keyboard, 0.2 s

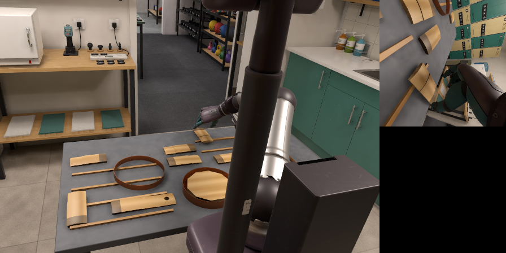R 112 670 1272, -20 80 57, -95 -1 -31, 49, tips 15 2 125, 15 90 126, 6 43 74, -10 41 66, -21 39 60. Base. Camera 729, 3 47 88, 100 -7 0

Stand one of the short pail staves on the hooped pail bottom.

> d1 f23 x1
